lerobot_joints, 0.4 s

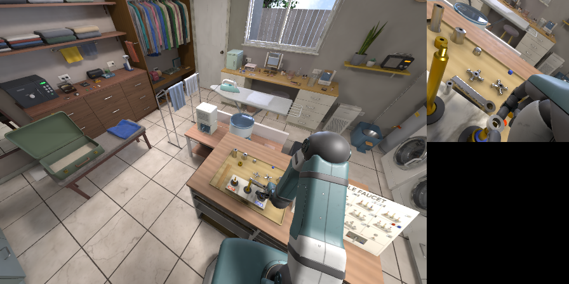R joints 0 50 134 -42 16, 480 26 101, 4 17 -99, 98 -22 0, 8, tips 17 29 106, 18 61 107, 6 44 67. Torso joints 847. Base. Camera 16 199 941, 66 22 -71, 32 -95 0
{"j1.pos": -0.3, "j2.pos": 50.0, "j3.pos": 133.6, "j4.pos": -41.6, "j5.pos": 16.3, "grip.pos": 9, "thumb_x.pos": 16.8, "thumb_y.pos": 29.2, "thumb_z.pos": 105.9, "index_x.pos": 18.0, "index_y.pos": 61.1, "index_z.pos": 107.2, "middle_x.pos": 6.4, "middle_y.pos": 43.7, "middle_z.pos": 66.8, "t1.pos": 847.5, "forward.pos": 0.0, "left.pos": 0.0, "turn_left.pos": 0.0}

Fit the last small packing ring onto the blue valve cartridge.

{"j1.pos": -0.4, "j2.pos": 51.3, "j3.pos": 132.9, "j4.pos": -42.0, "j5.pos": 16.3, "grip.pos": 0, "thumb_x.pos": 18.0, "thumb_y.pos": 36.5, "thumb_z.pos": 102.9, "index_x.pos": 19.4, "index_y.pos": 51.0, "index_z.pos": 103.6, "middle_x.pos": 6.4, "middle_y.pos": 45.1, "middle_z.pos": 63.4, "t1.pos": 847.3, "forward.pos": 0.0, "left.pos": 0.0, "turn_left.pos": 0.0}
